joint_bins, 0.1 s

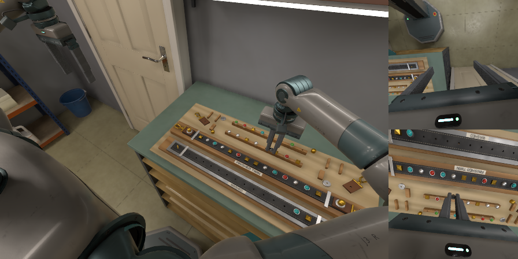R joints 80 49 -81 106 -96 93 -119, 590 -281 85, 1 0 -100, 7 100 0, 13. L joints 119 73 -84 124 -63 112 -123, 401 398 333, 0 0 -100, 0 100 0, 128. Torso joints 711. Base. Camera 118 -285 666, 54 39 -74, 51 -86 -8

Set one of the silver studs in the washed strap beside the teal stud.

128 137 127 139 129 127 130 0 128 128 128 128 128 128 128 255 128 128 128 128
